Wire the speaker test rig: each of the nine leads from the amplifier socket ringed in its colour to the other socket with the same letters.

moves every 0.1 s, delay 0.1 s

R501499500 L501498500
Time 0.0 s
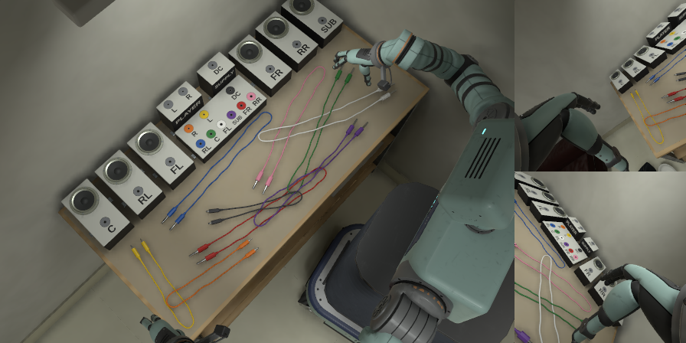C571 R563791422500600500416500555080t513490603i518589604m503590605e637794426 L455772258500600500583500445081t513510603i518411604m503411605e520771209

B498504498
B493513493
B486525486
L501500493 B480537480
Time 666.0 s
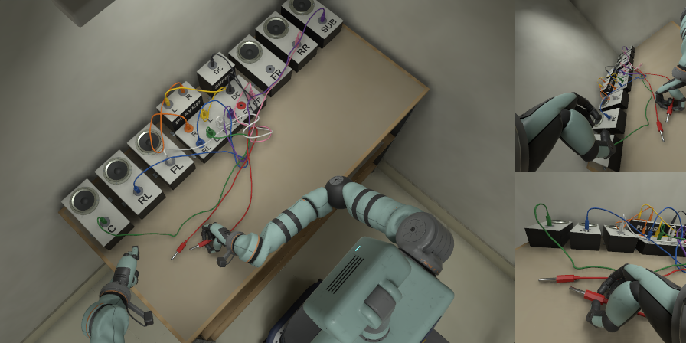C571 R461857323443579477463500593005t514525591i515549592m506537562e557829352 L428800298501597526496526404013t514478590i514443591m505463562e446757195

Rt502519489
Rt502517491i504484490m500500497
Rt501512495i502488494
Rt501509496i502490495m500500497
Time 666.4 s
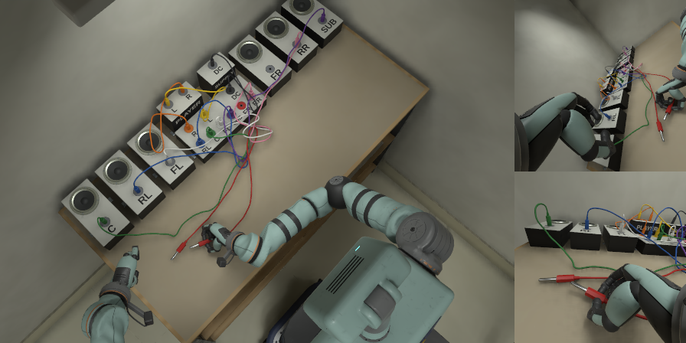C571 R461857323443579477463500593002t515528590i515549591m506537559e557829352 L428800298501597526496526404013t514478590i514443591m505463562e446757195

Rm500500497
hold
hold
R501497500m500500498
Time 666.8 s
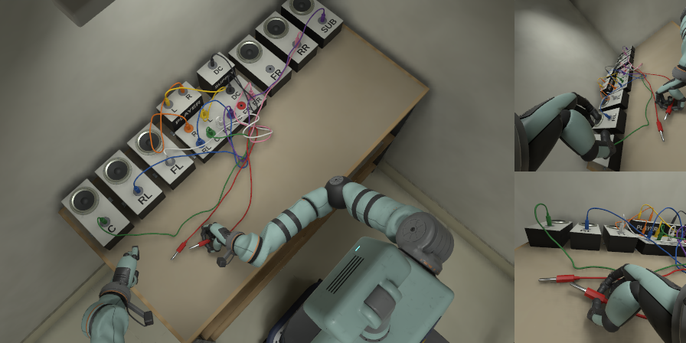C571 R461857323443579477463500593002t515528590i516548592m506537555e557829352 L428800298501597526496526404013t514478590i514443591m505463562e446757195

R501495501e498496503
R502490501e497495504
R502485502e497495504
R503480506501499498500e497492506
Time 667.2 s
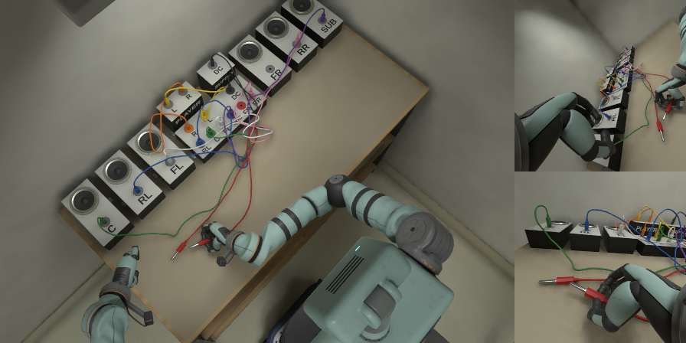C571 R461855323443579477463500593002t515528590i516548592m506537553e557828353 L428800298501597526496526404013t514478590i514443591m505463562e446757195

R505476510502498495500e498488509
R507474518503496492500e499483514
R509474525505494489500e500478520
R511475531506493487500e501475522
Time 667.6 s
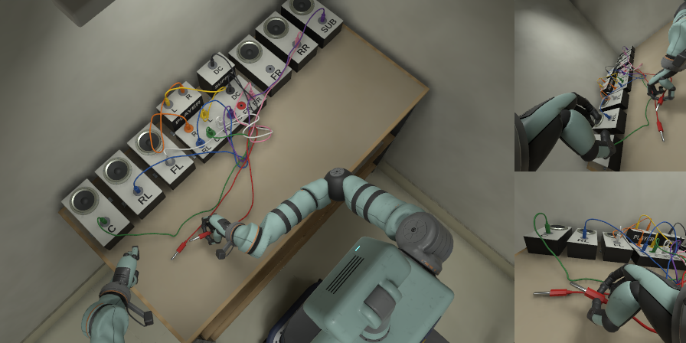C571 R463846328450583478460500592002t515528590i516548592m506537553e557823357 L428800298501597526496526404013t514478590i514443591m505463562e446756195

R512476534507492486500e502473521
R512476534508492486500e503471519
R513475534508493486500t501510495i502489493m500501499
R513477534508493486500
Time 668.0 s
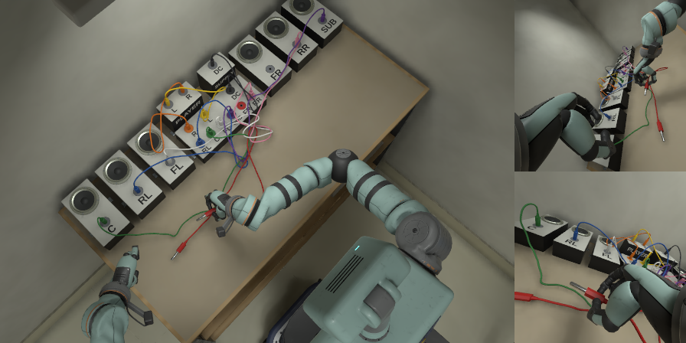C571 R468837343470594483450500586002t515528590i516548592m506537553e558811366 L428800298501597526496526404013t514478590i514443591m505463562e446757195

R512481534509492487500
R512485534510492487500
R513487533510493487500t502513494i503487492
R513489533510493487500t502515492i503486490
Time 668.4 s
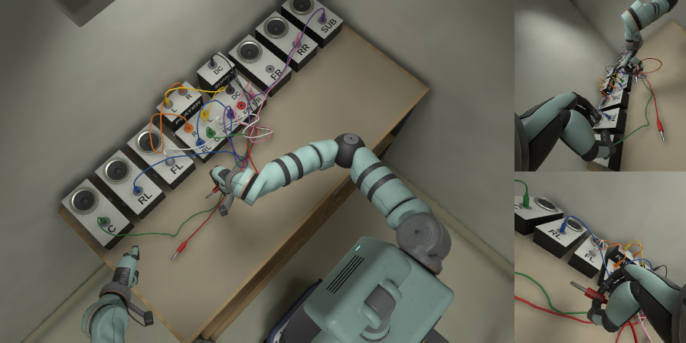C571 R474829358492599494440500580003t515528590i515548592m506538552e560801372 L428800298501597526496526404013t514478590i514443591m505463562e446756195

R513491533510492488500t502517491i504484489
R513491533511492489500t502519489i504482487
R513491533512492489500t503521488i505481485
R513491533512493489500
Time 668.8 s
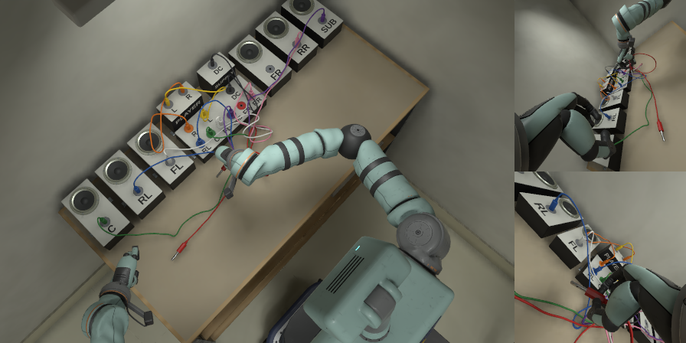C571 R480825374510599510431500572002t515528590i515548592m506538552e562794375 L428800298501597526496526404013t514478590i514443591m505463562e446756195

R513491533512493489500
R513491533512492489500i505480485
R513491532512492490500
R514492532513493491500
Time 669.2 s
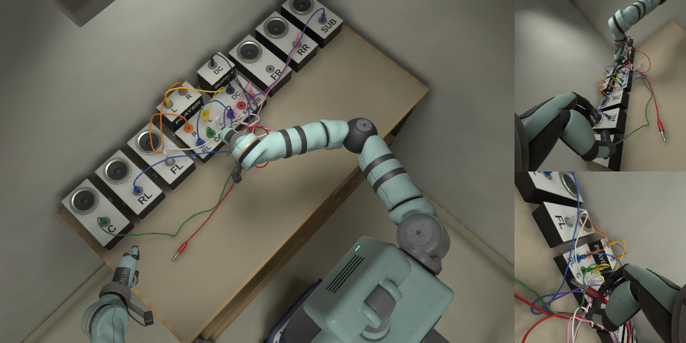C571 R485821389524592529423500563002t515528590i515548592m506538552e566790378 L428800298501597526496526404013t514478590i514443591m505463562e446756195

R514492533514493491500
R511493532513492491500
R508496532513493492500t502518489i505482486
R504499533512493493500t502520488i505480485
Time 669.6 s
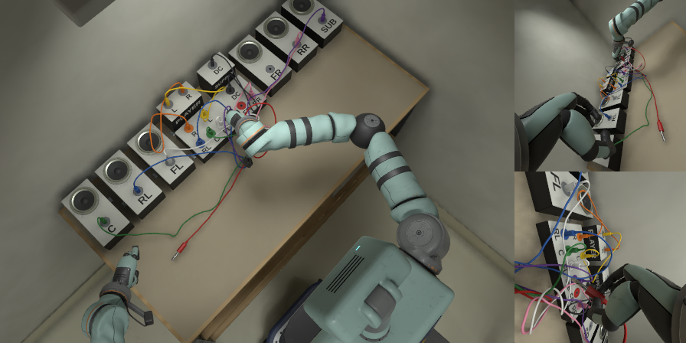C571 R491818405532581550416500554002t516528590i515548592m506538552e570788380 L428800298501597526496526404013t514478590i514443591m505463562e446756195

R500503533511494494500
R497506532511494495500
R495508531511494495500
R495510526509495496500
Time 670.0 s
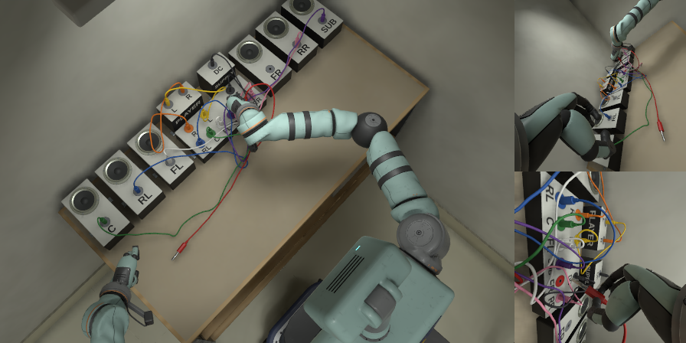C571 R491820420534567566411500546002t515528590i515548592m506538552e571788380 L428800298501597526496526404013t514478590i514443591m505463562e446756195

R496512520507496498500
R498514512504497499500
R499516505
R501516501t502518489i505482486
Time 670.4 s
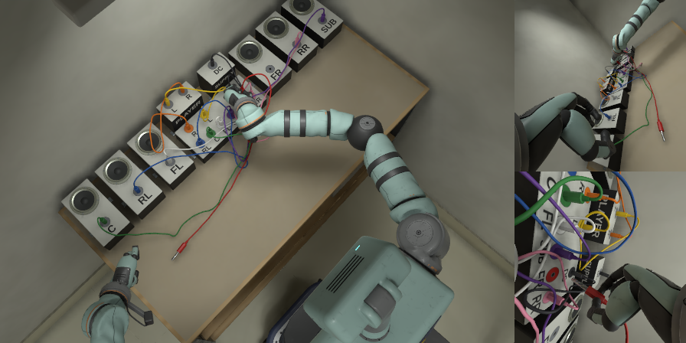C571 R488825430533558574409500541002t515528590i515548592m506538552e569791379 L428800298501597526496526404013t514478590i514443591m505463562e446756195

R501514499t501514492i504485489e496505498
R501510499t500510495i502489492m500501499
R501505499t500508496i502490493
hold
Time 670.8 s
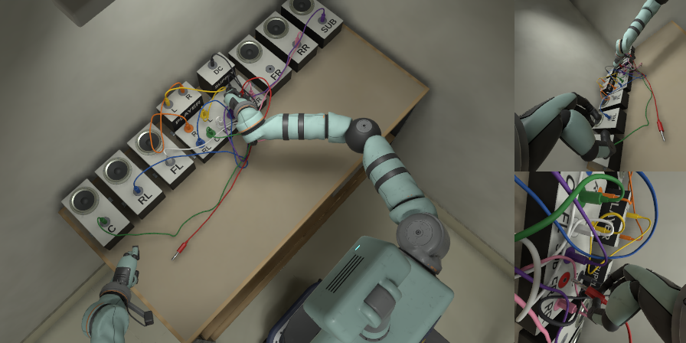C571 R488832431533558575408500540002t515528590i516548592m506538552e568793378 L428800298501597526496526404013t514478590i514443591m505463562e446757195

R501499499m500499501
R501499499501500500500
hold
hold
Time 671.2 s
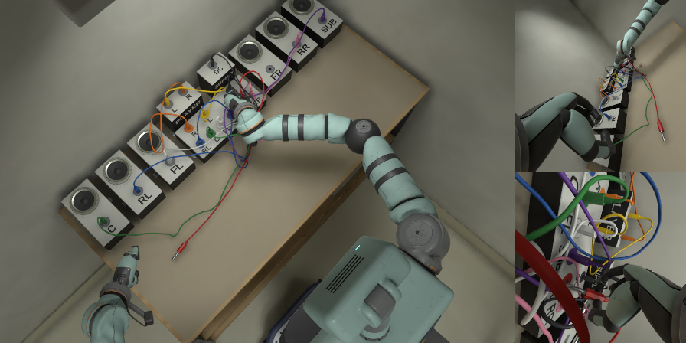C571 R488833430533557575408500540002t513527590i520547591m506538552e568793378 L428800298501597526496526404013t514478590i514443591m505463562e446757195

Rt504510495i497491494
hold
hold
hold
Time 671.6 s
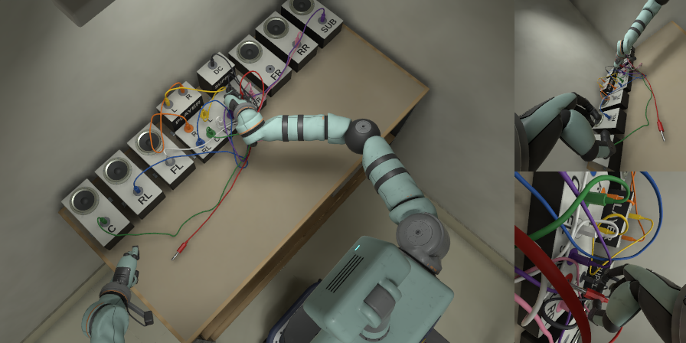C571 R488833430533557575408500540003t514527590i520548591m506538553e568794378 L428800298501597526496526404013t514478590i514443591m505463562e446757195

R502498500
hold
hold
R501498500504499502500
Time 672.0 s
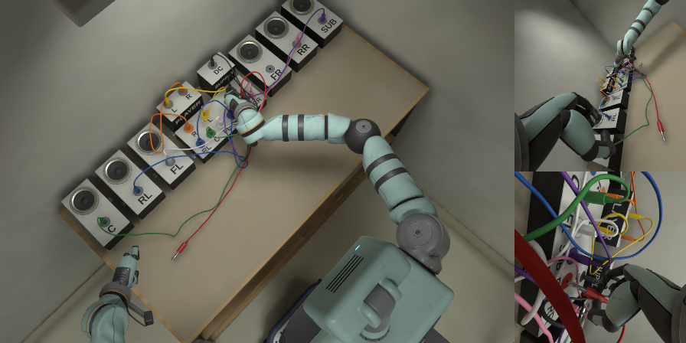C571 R488833431533557575408500540003t514527590i519548591m506538553e568793378 L428800298501597526496526404013t514478590i514443591m505463562e446757195

R502498501509498504500
R503498502512498506500
R503498502515498508500
R502499502516499508500t504510495
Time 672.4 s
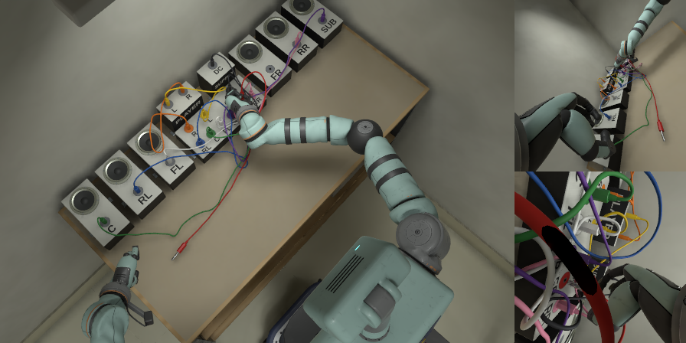C571 R488832431528550582408490538003t514527590i519548591m506538553e570796378 L428800298501597526496526404013t514478590i514443591m505463562e446757195

R502501502515499508500t505512494i499488493
R502501501513499507500i499489493
R502500500510499506500
R502499500506500504500t499511495i502490495
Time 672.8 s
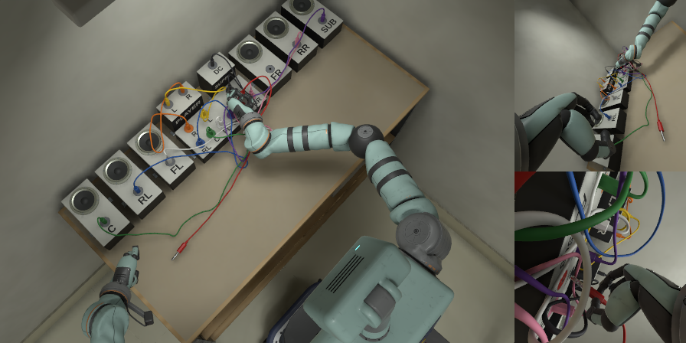C571 R488832433522534592410472532003t517527590i516548591m506538553e572801377 L428800298501597526496526404013t514478590i514443591m505463562e446757195

hold
hold
hold
hold
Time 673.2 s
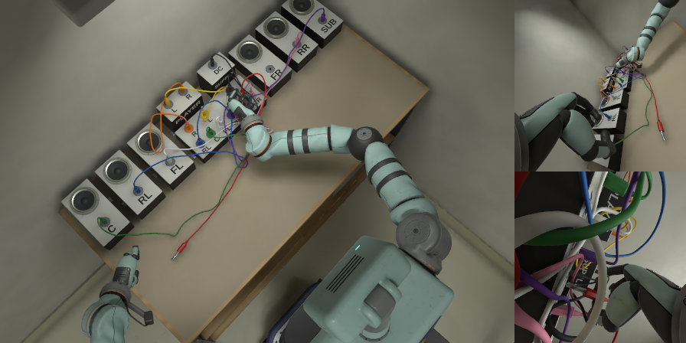C571 R489832433521530593411467530002t514528590i523546592m506538553e572803377 L428800298501597526496526404013t514478590i514443591m505463562e446757195

hold
hold
hold
hold
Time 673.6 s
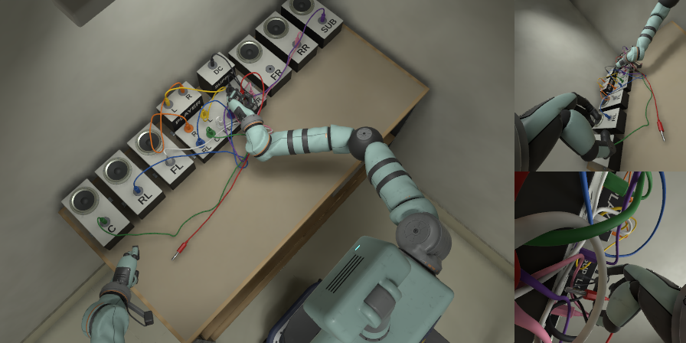C571 R489832433521530593411467530001t513528591i523546591m506538553e572803377 L428800298501597526496526404013t514478590i514443591m505463562e446757195

hold
hold
hold
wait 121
Rt504511494i494492496
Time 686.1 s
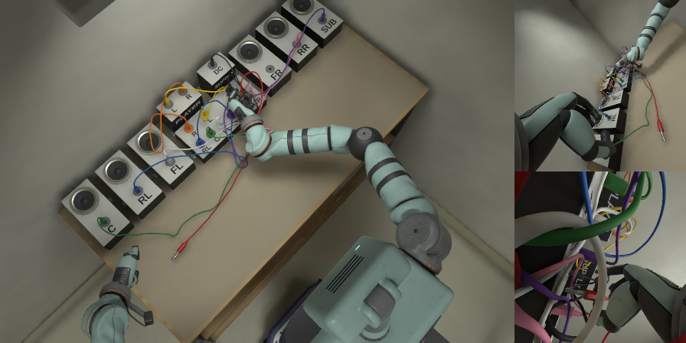C571 R489832433521530593411467530001t513528591i523546591m506538553e572803377 L428800298501597526496526404013t514478590i514443591m505463562e446757195

hold
hold
Ri502490493
Rt501512495i502488493
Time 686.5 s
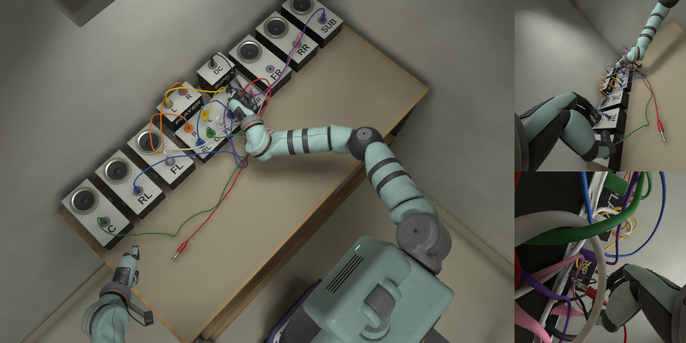C571 R489832433521530593411467530002t515528590i515548593m506538553e572803377 L428800298501597526496526404013t514478590i514443591m505463562e446757195

hold
hold
hold
hold
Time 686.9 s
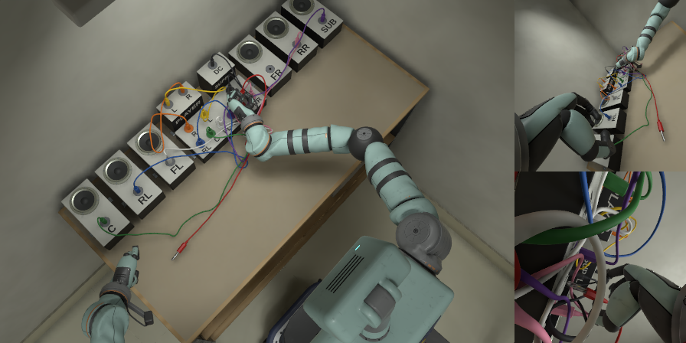C571 R489832433521530593411467530002t513528591i520547592m506538553e572803377 L428800298501597526496526404013t514478590i514443591m505463562e446757195

hold
hold
hold
hold
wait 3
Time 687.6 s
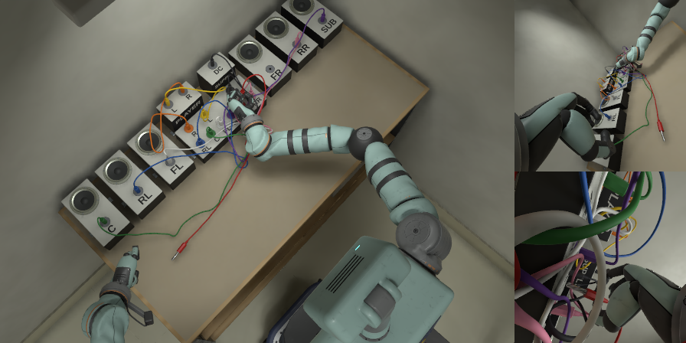C571 R489832433521530593411467530002t513528591i520547592m506538553e572803377 L428800298501597526496526404013t514478590i514443591m505463562e446757195

hold
hold
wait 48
Rt504512494
hold
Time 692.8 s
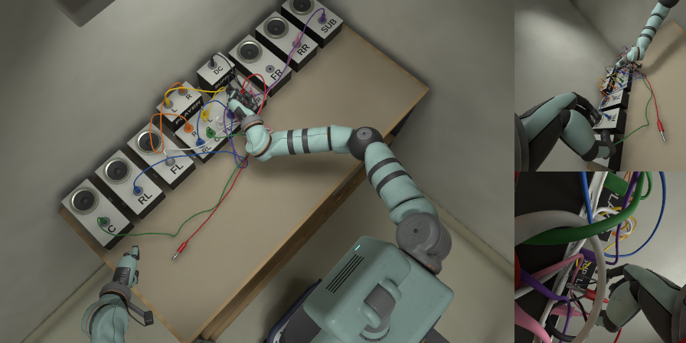C571 R489832433521530593411467530002t513528591i520547592m506538553e572803377 L428800298501597526496526404013t514478590i514443591m505463562e446757195

hold
hold
hold
hold
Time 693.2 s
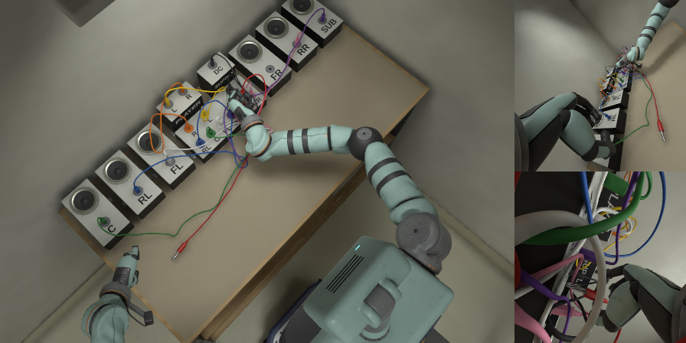C571 R489832433521530593411467530002t513528591i520547592m506538553e572803377 L428800298501597526496526404013t514478590i514443591m505463562e446757195

hold
hold
hold
hold
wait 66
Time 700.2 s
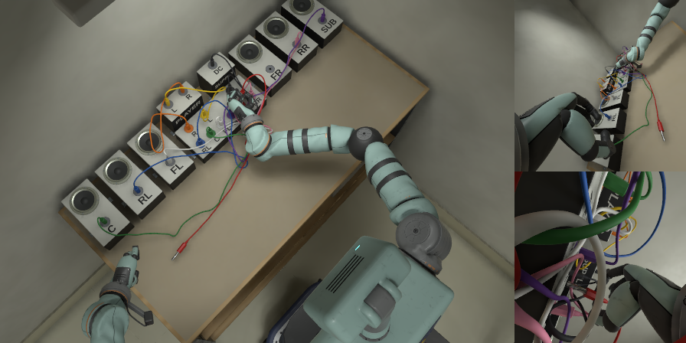C571 R489832433521530593411467530002t513527591i520547592m506538553e572803377 L428800298501597526496526404013t514478590i514443591m505463562e446757195

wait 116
Rt502512493i497490494
hold
hold
hold
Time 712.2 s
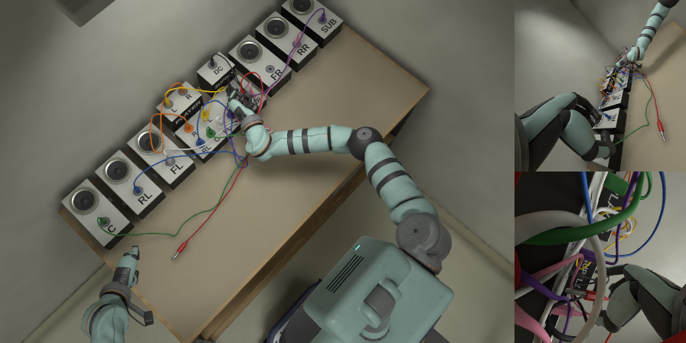C571 R489832433521530593411467530001t512528591i523546592m506538553e572803377 L428800298501597526496526404013t514478590i514443591m505463562e446757195

hold
hold
Rt505512494i495492495
hold
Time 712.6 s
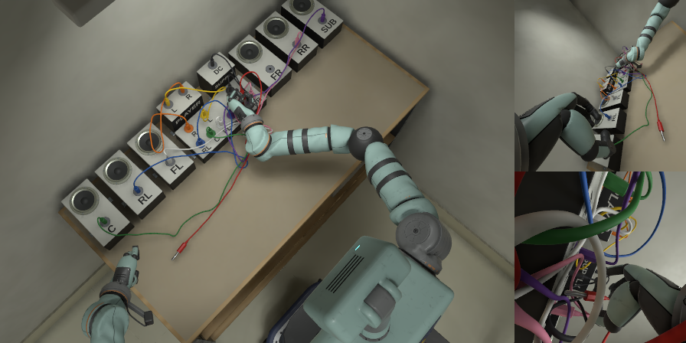C571 R489832433521530593411467530001t511528591i523546592m506538553e572803377 L428800298501597526496526404013t514478590i514443591m505463562e446757195

hold
hold
hold
hold
Rt506512493i495491494
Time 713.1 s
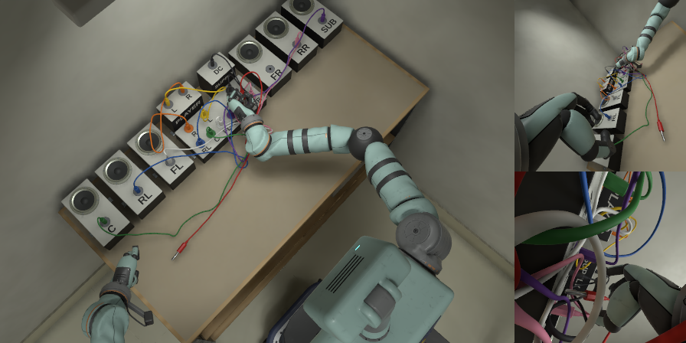C571 R489832433521530593411467530001t512528591i522546592m506538553e572803377 L428800298501597526496526404013t514478590i514443591m505463562e446757195

hold
hold
hold
hold
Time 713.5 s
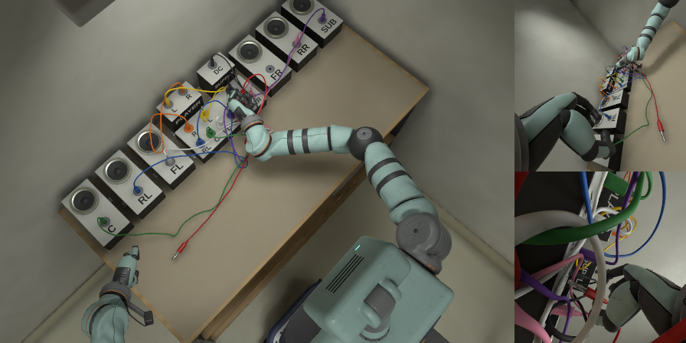C571 R489832433521530593411467530002t514528591i519547592m506538553e572803377 L428800298501597526496526404013t514478590i514443591m505463562e446757195

hold
hold
hold
hold
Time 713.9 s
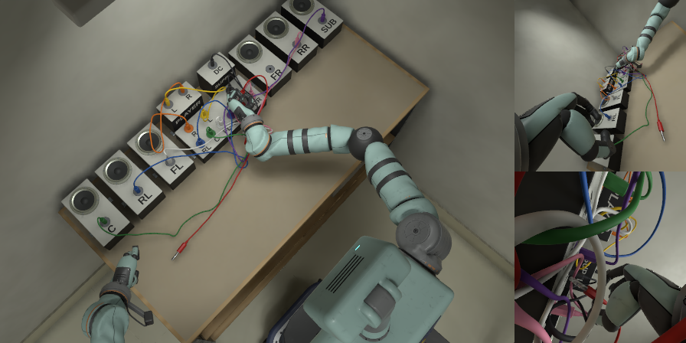C571 R489832433521530593411467530002t515528591i519547592m506538553e572803377 L428800298501597526496526404013t514478590i514443591m505463562e446757195

hold
hold
Rt502512494
hold
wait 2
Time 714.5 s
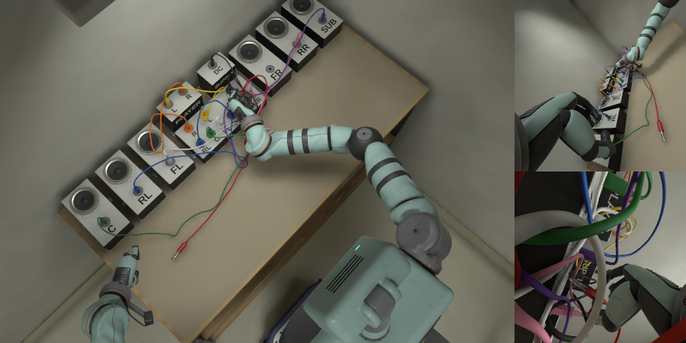C571 R489832433521530593411467530002t515528591i519547592m506538553e572803377 L428800298501597526496526404013t514478590i514443591m505463562e446757195

Rt501511495i498490495
Rt501510495i498491495
Rt501509496
Ri502491495
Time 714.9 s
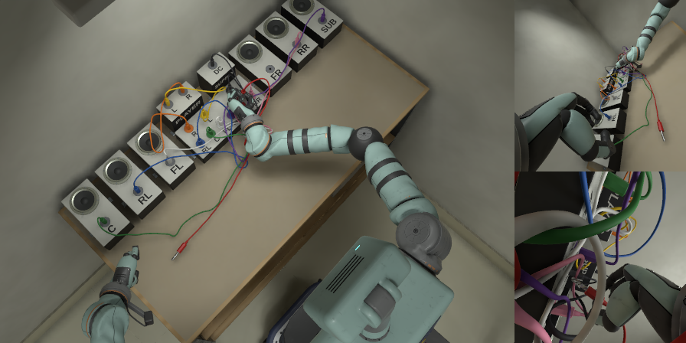C571 R489832433521530593411467530002t514528591i515548593m506538553e572803377 L428800298501597526496526404013t514478590i514443591m505463562e446757195

Rt502508496
Ri502492496
Rt501508497
hold
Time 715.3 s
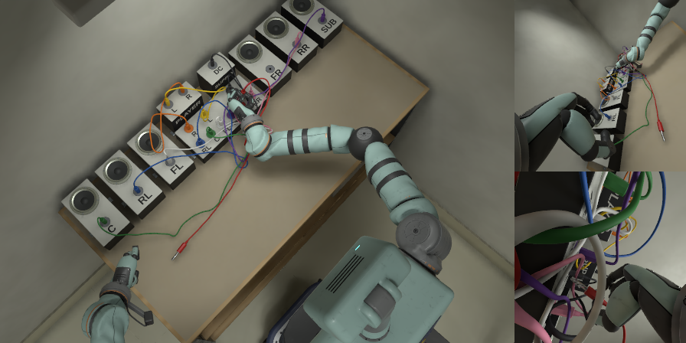C571 R489832433521530593411467530003t514527591i516548593m506538553e572803377 L428800298501597526496526404013t514478590i514443591m505463562e446757195

hold
hold
Rt501507497
hold
hold
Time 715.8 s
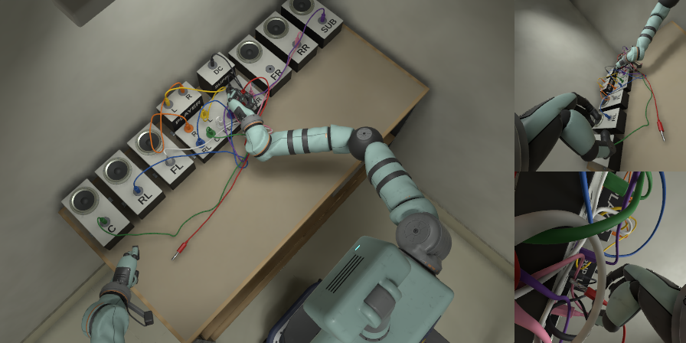C571 R489832433521530593411467530003t514527591i517548593m506538553e572803377 L428800298501597526496526404013t514478590i514443591m505463562e446757195

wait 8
R500498498500500496500e495495500
R499498496499500491500
R499498494499500487500
R498499493499500485500
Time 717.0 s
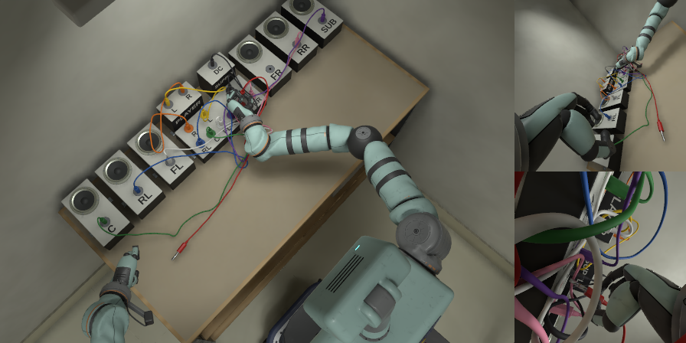C571 R488832432523529593409473531003t514527591i517548593m506538553e571801377 L428800298501597526496526404013t514478590i514443591m505463562e446757195

R498499494499500487500
R499500495499500490500
R500499497499500494500
hold
